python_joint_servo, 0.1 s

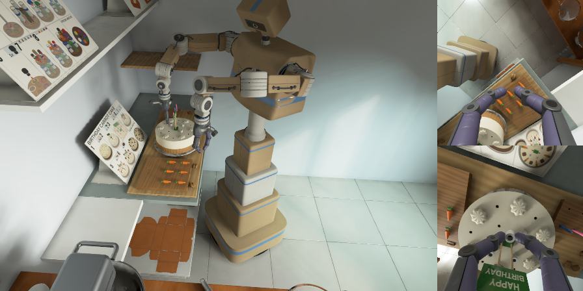R joints 93 23 -117 76 -66 9 -109, 451 -254 1019, 0 -1 -100, -28 -96 1, 13, tips 0 -15 146, 0 14 147. L joints 108 16 -114 85 -72 18 0, 436 184 1121, 0 0 -100, 94 35 0, 12, tips 0 15 146, 0 -14 147. Torso joints 685. Base. Camera 835 1044 1893, -38 -68 -62, -88 47 3
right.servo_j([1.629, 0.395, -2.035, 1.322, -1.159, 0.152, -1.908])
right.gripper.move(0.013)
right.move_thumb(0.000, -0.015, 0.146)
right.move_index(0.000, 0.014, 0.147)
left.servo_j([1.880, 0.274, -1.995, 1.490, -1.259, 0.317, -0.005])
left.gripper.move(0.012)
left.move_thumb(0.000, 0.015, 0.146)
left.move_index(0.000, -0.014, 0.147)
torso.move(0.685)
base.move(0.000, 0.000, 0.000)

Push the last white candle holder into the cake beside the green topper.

right.servo_j([1.583, 0.324, -2.034, 1.260, -1.134, 0.141, -1.889])
right.gripper.move(0.000)
right.move_thumb(0.000, -0.013, 0.146)
right.move_index(0.000, 0.011, 0.145)
left.servo_j([1.881, 0.274, -1.994, 1.491, -1.259, 0.317, -0.004])
